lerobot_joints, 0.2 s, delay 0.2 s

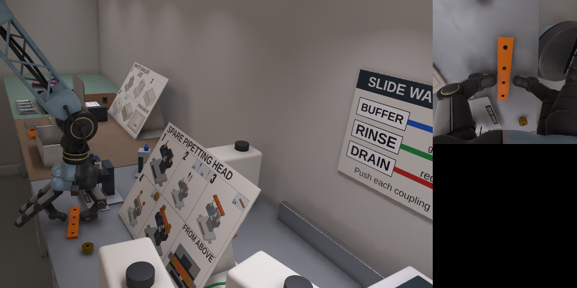R joints 36 46 28 111 -36 37 -160, 629 -148 12, -9 1 -100, -99 8 9, 30, tips 0 -28 158, 30 125 157, 0 25 160, -30 125 157. Torso joints 478. Camera 636 -1048 592, 38 85 -37, 92 -37 8
{"j1.pos": 36.1, "j2.pos": 45.8, "j3.pos": 27.9, "j4.pos": 111.3, "j5.pos": -35.6, "j6.pos": 37.2, "j7.pos": -159.6, "grip.pos": 20, "thumb_x.pos": 0.0, "thumb_y.pos": -28.1, "thumb_z.pos": 158.0, "index_x.pos": 30.3, "index_y.pos": 124.5, "index_z.pos": 157.0, "middle_x.pos": 0.0, "middle_y.pos": 25.1, "middle_z.pos": 160.3, "ring_x.pos": -30.3, "ring_y.pos": 124.7, "ring_z.pos": 157.0, "t1.pos": 477.5}

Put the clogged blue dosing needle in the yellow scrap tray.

{"j1.pos": 35.9, "j2.pos": 40.8, "j3.pos": 27.9, "j4.pos": 112.2, "j5.pos": -30.9, "j6.pos": 39.1, "j7.pos": -152.4, "grip.pos": 20, "thumb_x.pos": 0.0, "thumb_y.pos": -27.9, "thumb_z.pos": 158.1, "index_x.pos": 30.3, "index_y.pos": 124.9, "index_z.pos": 156.6, "middle_x.pos": 0.0, "middle_y.pos": 25.3, "middle_z.pos": 160.2, "ring_x.pos": -30.3, "ring_y.pos": 124.7, "ring_z.pos": 157.1, "t1.pos": 477.7}
